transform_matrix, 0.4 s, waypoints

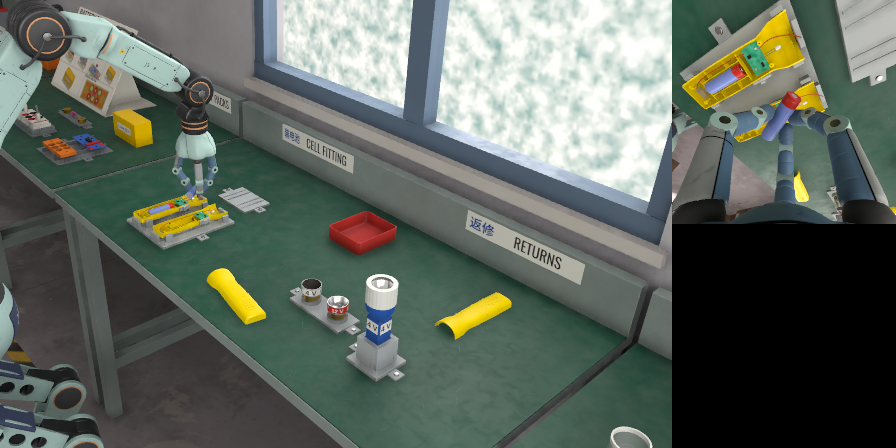R 490 42 92, -2 0 -100, 72 -70 -1, 14, tips 0 -20 147, 9 8 144, -9 8 144. Base. Camera 4 -1458 866, 44 75 -49, 87 -49 4
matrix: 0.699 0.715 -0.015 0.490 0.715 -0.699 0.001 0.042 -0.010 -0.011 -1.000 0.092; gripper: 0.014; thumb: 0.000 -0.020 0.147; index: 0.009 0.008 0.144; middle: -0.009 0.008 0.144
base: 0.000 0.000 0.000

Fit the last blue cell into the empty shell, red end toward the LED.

matrix: 0.957 0.291 -0.019 0.453 0.291 -0.957 -0.005 0.016 -0.019 0.000 -1.000 0.088; gripper: 0.001; thumb: 0.000 -0.010 0.142; index: 0.005 0.003 0.141; middle: -0.004 0.002 0.140
